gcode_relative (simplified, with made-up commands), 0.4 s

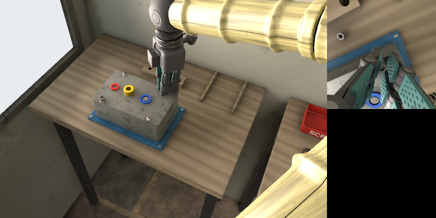R 681 -195 105, 0 0 -100, -84 -54 0, 10. Camera 116 -295 707, 62 12 -77, 20 -98 0

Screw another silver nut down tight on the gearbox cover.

G91 G1 X0.3 Y0.3 Z0.1 A0.1 B0.0 C-0.1 S25.4
